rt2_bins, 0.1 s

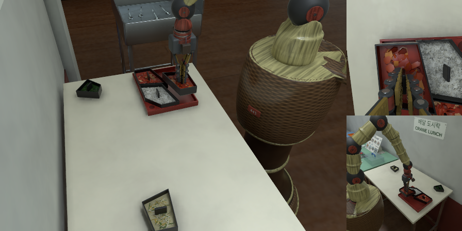R 371 -254 106, 1 -1 -100, 94 -34 1, 5. Base. Camera 983 460 745, -47 -58 -67, -78 62 0

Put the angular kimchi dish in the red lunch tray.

0 128 128 124 128 128 128 255 128 128 128
